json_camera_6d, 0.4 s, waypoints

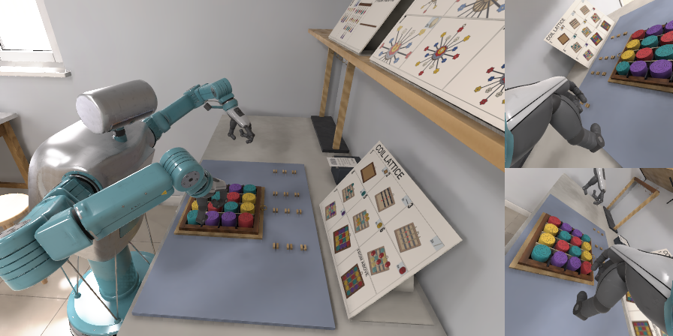R -103 119 724, -2 86 51, 50 -44 75, 33, tips 16 14 109, 15 80 110, 6 43 74. L -46 -106 1109, -2 86 51, -84 -29 46, 33, tips 15 -14 109, 15 -80 110, 6 -43 74. Base. Camera 616, 1 -86 -51
{"right": {"position": [-0.103, 0.119, 0.724], "rotation": [-0.866, -0.269, 0.422, 0.500, -0.439, 0.746], "gripper": 0.033, "thumb": [0.016, 0.014, 0.109], "index": [0.015, 0.080, 0.110], "middle": [0.006, 0.043, 0.074]}, "left": {"position": [-0.046, -0.106, 1.109], "rotation": [-0.539, 0.418, -0.731, -0.842, -0.286, 0.458], "gripper": 0.033, "thumb": [0.015, -0.014, 0.109], "index": [0.015, -0.080, 0.110], "middle": [0.006, -0.043, 0.074]}, "base": [0.000, 0.000, 0.000]}

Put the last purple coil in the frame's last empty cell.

{"right": {"position": [-0.089, 0.151, 0.670], "rotation": [-0.564, -0.428, 0.706, 0.826, -0.281, 0.489], "gripper": 0.032, "thumb": [0.016, 0.015, 0.109], "index": [0.015, 0.080, 0.110], "middle": [0.006, 0.043, 0.074]}, "left": {"position": [-0.046, -0.106, 1.109], "rotation": [-0.539, 0.419, -0.731, -0.842, -0.286, 0.457], "gripper": 0.032, "thumb": [0.015, -0.014, 0.109], "index": [0.015, -0.080, 0.110], "middle": [0.006, -0.044, 0.074]}, "base": [0.000, 0.001, 0.000]}
